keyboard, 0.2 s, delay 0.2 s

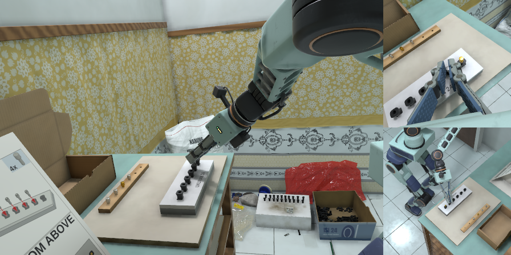R -24 315 775, -60 64 48, 63 1 78, 9. Base. Camera 396, -3 29 95, 99 11 0

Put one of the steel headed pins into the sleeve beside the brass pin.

> z15
